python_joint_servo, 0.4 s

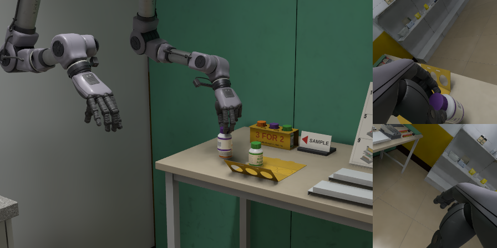R joints -26 7 132 3 -68 5, 330 -290 272, 0 0 -100, 100 0 0, 96, tips 15 -12 123, 26 105 124, 5 106 125, -16 106 122, -40 102 103. L joints -24 9 109 27 -52 -34, 319 260 132, 0 1 -100, -87 49 0, 28, tips 15 -23 125, 22 -66 125, 5 -66 126, -11 -40 62, -27 -38 56. Torso joints 757. Base. Camera 1527 -1287 676, -64 72 -26, 75 66 -2
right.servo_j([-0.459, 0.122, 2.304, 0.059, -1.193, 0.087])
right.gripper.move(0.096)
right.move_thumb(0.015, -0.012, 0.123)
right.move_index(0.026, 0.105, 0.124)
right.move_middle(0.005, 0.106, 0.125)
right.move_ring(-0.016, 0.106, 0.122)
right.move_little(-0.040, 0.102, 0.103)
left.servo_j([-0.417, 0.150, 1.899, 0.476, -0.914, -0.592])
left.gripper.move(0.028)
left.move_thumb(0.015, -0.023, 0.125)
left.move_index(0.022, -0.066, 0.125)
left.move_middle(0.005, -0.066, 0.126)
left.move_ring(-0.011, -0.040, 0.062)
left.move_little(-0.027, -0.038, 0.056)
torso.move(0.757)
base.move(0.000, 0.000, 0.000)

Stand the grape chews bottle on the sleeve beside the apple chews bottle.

left.servo_j([-0.245, 0.287, 1.921, 0.614, -1.103, -0.577])
left.gripper.move(0.012)
left.move_thumb(0.016, -0.035, 0.122)
left.move_index(0.022, -0.061, 0.124)
left.move_middle(0.005, -0.059, 0.123)
left.move_ring(-0.011, -0.041, 0.058)
left.move_little(-0.027, -0.038, 0.054)
